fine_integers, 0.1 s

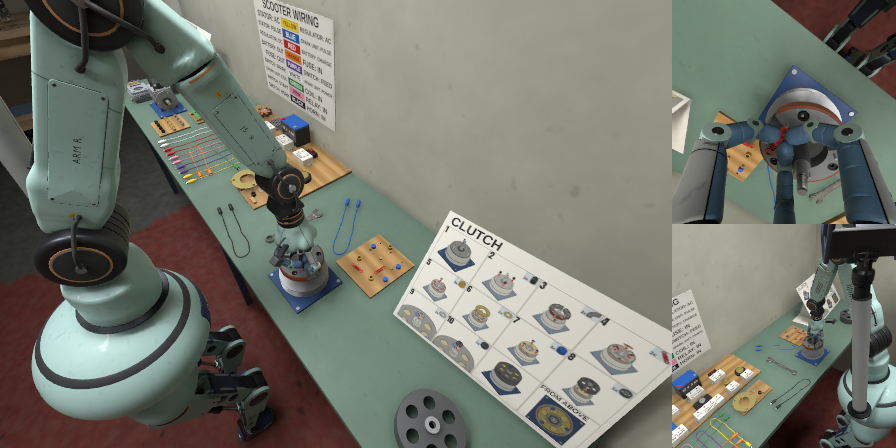R 313 -131 113, 3 -15 -99, -7 99 -15, 8, tips 0 -13 132, 9 6 131, -9 7 132. Base. Camera 109 -535 736, 41 55 -73, 79 -61 -2
31346,-13116,11346,-1113,31077,-2350,792,0,-1337,13222,904,614,13142,-947,668,13172,0,0,0

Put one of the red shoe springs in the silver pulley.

31361,-13171,11156,-1104,30917,-3054,465,0,-1204,13148,814,503,13046,-799,462,13010,-13,-1,0
